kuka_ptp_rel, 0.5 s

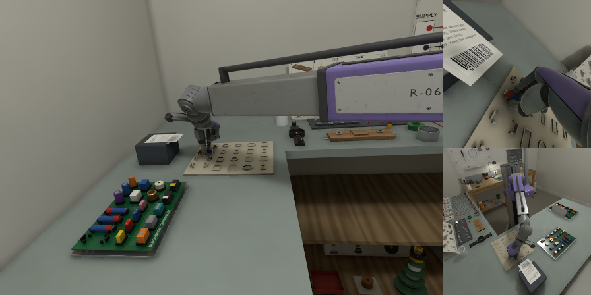R joints 19 84 256 -34 -68 69, 781 -338 22, 0 0 -100, 19 -98 0, 9, tips 15 38 123, 23 63 123, 7 61 123, -8 30 74, -16 31 65. Torso joints 649. Base. Camera 380 432 376, 37 -85 -38, -93 -36 -10

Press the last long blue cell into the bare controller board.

PTP_REL {A1 -0.27, A2 1.09, A3 -2.1, A4 0.18, A5 -1.05, A6 -0.42}
GRIP(0.0)
SET_ring({ring_x 0.3, ring_y -1.6, ring_z -5.1})
SET_little({little_x -0.3, little_y -0.7, little_z -3.6})
